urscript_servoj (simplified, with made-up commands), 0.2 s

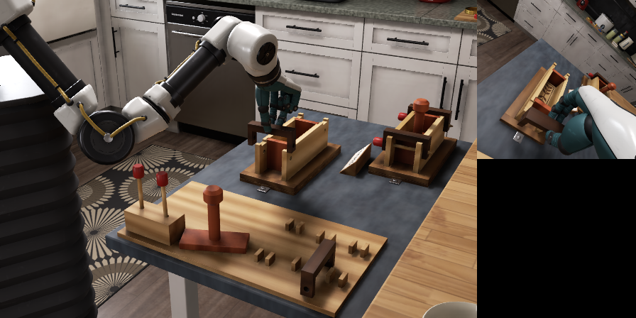R joints 23 22 102 39 -90 -20, 521 -289 159, 0 0 -100, 87 50 0, 17, tips 15 29 125, 24 61 126, 6 62 125, -10 42 56, -22 42 51. Torso joints 457. Base. Camera -92 -1276 638, 43 79 -43, 88 -48 -1
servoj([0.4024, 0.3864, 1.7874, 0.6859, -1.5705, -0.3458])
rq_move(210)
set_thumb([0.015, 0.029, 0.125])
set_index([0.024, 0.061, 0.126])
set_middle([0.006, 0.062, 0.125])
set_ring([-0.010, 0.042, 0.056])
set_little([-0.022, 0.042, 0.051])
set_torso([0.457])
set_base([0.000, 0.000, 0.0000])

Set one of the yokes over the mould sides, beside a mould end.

servoj([0.4834, 0.2614, 1.6997, 0.5642, -1.5882, -0.3930])
rq_move(249)
set_thumb([0.017, 0.046, 0.119])
set_index([0.022, 0.051, 0.122])
set_middle([0.006, 0.057, 0.123])
set_ring([-0.010, 0.042, 0.057])
set_little([-0.021, 0.042, 0.051])
